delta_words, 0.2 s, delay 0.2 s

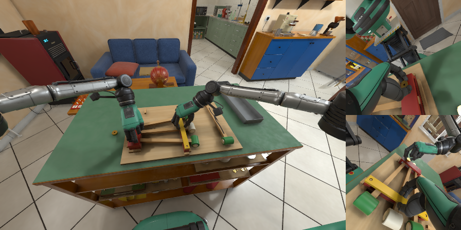R 53 429 356, -5 100 -1, -99 -5 -15, 18, tips 15 30 124, 24 63 125, 6 63 125, -10 43 56, -22 42 51. L -162 417 285, 1 100 -4, -36 4 93, 16, tips 24 -32 123, 24 -61 125, 6 -66 125, -10 -43 56, -22 -42 51. Base. Head -8 37. Camera 484, 1 71 71, 100 -2 0

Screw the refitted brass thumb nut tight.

R down 1 tipaway 0 close 15t501510497i499496499m500497499r500500500l501499501 L down 3 away 1 ccw 47 open 16t494510500i499489500m500493500r500502504l500500503
